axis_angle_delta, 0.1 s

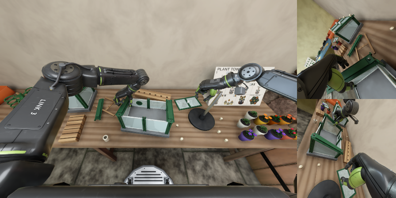R 471 -298 234, 0 1 -100, 53 85 1, 15, tips 15 25 124, 15 67 126, 6 44 74, -10 40 66, -21 39 59. L 485 149 161, -26 7 -96, -15 -99 -3, 52, tips 15 -13 124, 24 -80 126, 6 -80 125, -10 -41 66, -21 -39 59. Base. Head 0 49. Camera 102 -2 650, 66 0 -75, 0 -100 0

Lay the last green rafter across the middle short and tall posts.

right position: 0.0 0.0 0.0; gripper: 1.5; thumb: 0.0 0.1 0.1; index: 0.0 0.0 0.0; middle: 0.0 0.0 0.0; little: 0.0 0.0 0.0
left position: 0.0 0.0 1.3; gripper: 5.2; thumb: 0.0 0.0 0.0; index: 0.0 0.0 0.0; middle: 0.0 -0.1 0.0; ring: 0.0 0.0 0.0; little: -0.1 0.0 0.0
base: 0.0 0.0 0.0
